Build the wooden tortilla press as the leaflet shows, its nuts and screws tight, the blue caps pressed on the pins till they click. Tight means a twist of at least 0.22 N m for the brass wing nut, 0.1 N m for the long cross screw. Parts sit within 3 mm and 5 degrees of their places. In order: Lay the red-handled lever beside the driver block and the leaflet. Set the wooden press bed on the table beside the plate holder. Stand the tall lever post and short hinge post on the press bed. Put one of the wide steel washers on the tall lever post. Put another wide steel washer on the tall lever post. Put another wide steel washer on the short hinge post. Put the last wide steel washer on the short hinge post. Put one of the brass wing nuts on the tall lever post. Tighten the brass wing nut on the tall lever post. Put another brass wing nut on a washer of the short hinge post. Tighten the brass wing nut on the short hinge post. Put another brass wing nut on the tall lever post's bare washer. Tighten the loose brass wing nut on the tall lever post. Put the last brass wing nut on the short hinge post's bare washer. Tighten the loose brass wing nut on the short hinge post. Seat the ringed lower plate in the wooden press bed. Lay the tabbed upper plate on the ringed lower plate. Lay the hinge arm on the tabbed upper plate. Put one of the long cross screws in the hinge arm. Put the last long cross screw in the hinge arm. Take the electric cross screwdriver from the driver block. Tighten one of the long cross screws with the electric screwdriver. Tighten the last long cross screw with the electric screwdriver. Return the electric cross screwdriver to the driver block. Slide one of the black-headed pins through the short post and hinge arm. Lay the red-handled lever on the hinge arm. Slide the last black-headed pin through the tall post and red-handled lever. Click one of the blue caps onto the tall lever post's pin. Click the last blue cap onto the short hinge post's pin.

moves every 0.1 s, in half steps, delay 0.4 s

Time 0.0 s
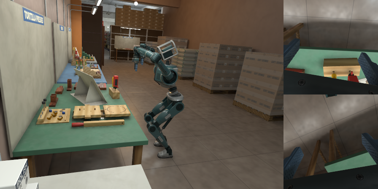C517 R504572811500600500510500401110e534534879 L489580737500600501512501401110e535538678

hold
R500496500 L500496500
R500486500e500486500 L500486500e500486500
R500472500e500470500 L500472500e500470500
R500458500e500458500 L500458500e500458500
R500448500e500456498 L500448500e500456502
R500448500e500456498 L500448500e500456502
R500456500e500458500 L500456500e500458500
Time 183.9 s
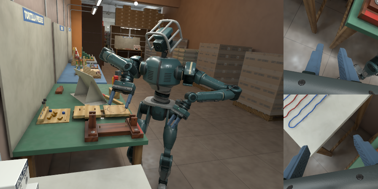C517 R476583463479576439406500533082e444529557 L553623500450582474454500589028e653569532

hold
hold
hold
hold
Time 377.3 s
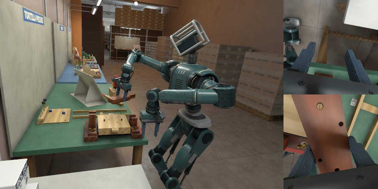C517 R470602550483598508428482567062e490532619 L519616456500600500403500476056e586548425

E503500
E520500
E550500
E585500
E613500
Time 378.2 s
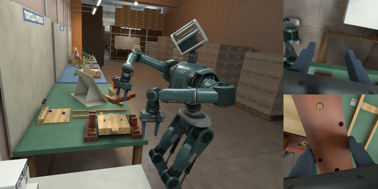C517 R470602550483598508428482567062e489531619 L519616456500600500403500476056e586546425

hold
hold
R500498500
hold
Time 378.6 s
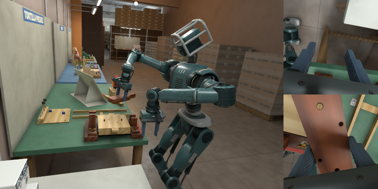C517 R470602550483598508428482567062e489531619 L519616456500600500403500476056e586546425

hold
hold
R498500485500508500500
R496504463498518499500
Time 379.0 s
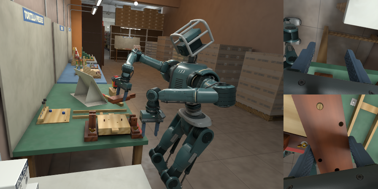C517 R470602550484598508428482567062e489531619 L519616456500600500403500476056e586546425

R492510435498530499500
R490514414498542499500
R488518399496548499500
R488522399496548499500
R491530412498544499500
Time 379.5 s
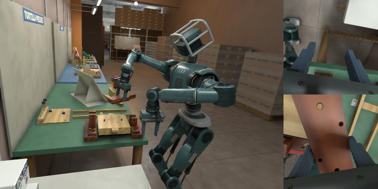C517 R470602547484598509433483572062e489531615 L519616456500600500403500476056e586546425

R493538431498534501500
R495540461498520501500
R497532482499508502500
R497518495
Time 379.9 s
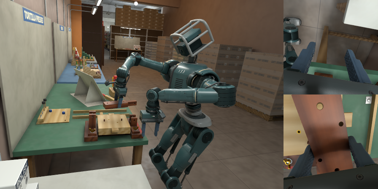C517 R467606527489599512460485590062e490537593 L519616456500600500403500476056e586546425

R500506500500500500500
hold
R500498500
hold
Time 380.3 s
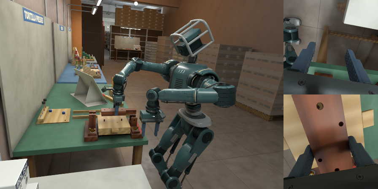C517 R466614517491599513476485596062e492544581 L519616456500600500403500476056e586546425

R500498500498500499500
R501500498487500496500
R501502496473500494500
R501506496467500492500
R502506499469500491500
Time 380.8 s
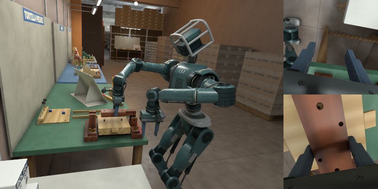C517 R466615517491599513476485596062e492544580 L519616456500600500403500476056e586546425

R502508501481498494500
R500510500
R499508504
R497502510
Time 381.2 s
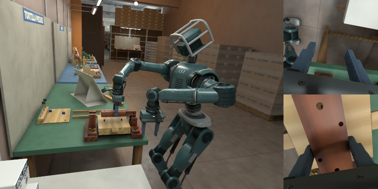C517 R466616516494600497476502597062e489545589 L519616456500600500403500476056e586546425

R497500510504502501500
R498500506510500503500
R499504502522498504500
R500506500531498507500
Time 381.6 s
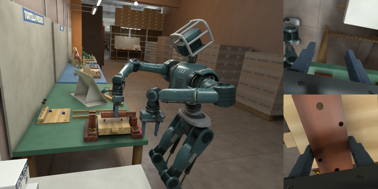C517 R466618516497599488475511596062e488547594 L519616455500600500403500476056e586546425

R501506498531496509500
R501508496523498507500
R501506496512498503500
R503504497
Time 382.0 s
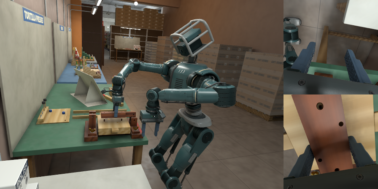C517 R466619517495600495477504597062e488547591 L519616455500600500403500476056e586546425

hold
hold
hold
R498500499
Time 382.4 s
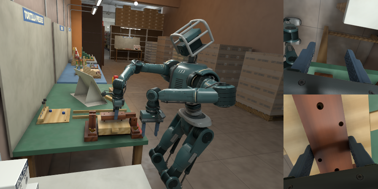C517 R466621516491599512475486596062e492548580 L519616456500600500403500476056e586546425

R498502499502502501500
R500504500
R502506501
R500510500
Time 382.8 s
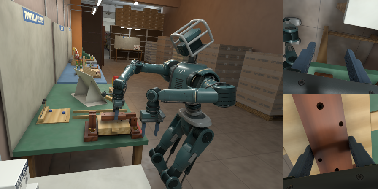C517 R467621516491599512475486596062e492548580 L519616456500600500403500476056e586546425

R500510500
R500510500
R500510500
R500512500
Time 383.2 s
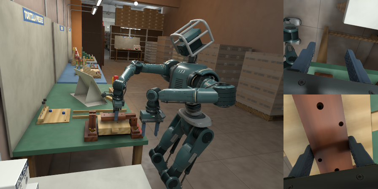C517 R466622516491599513476485596062e492548579 L519616456500600500403500476056e586546425

R500510500
R500508500
R500508500
R500498500
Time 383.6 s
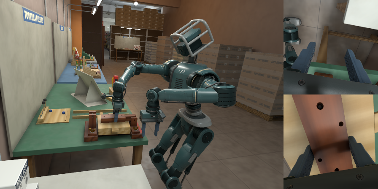C517 R466625516491599513476485596062e492550579 L519616456500600500403500476056e586546425

hold
hold
hold
hold
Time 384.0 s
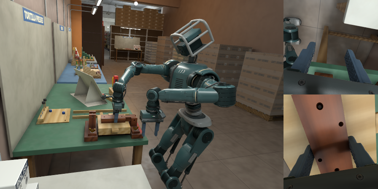C517 R466625516491599512476486596062e492550579 L519616456500600500403500476056e586546425

hold
R500500500499500502514
hold
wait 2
R500496500
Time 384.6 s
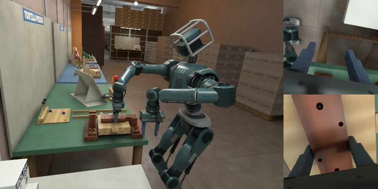C517 R466625516491599513476485596062e492550579 L519616456500600500403500476056e586546425

R500484500
R500468500
R500450500
R500442500
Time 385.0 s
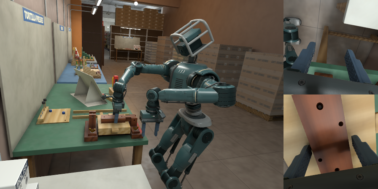C517 R466625516490599513476485596076e492550579 L519616456500600500403500476056e586546425

R500452500
R502470501
hold
R500496500
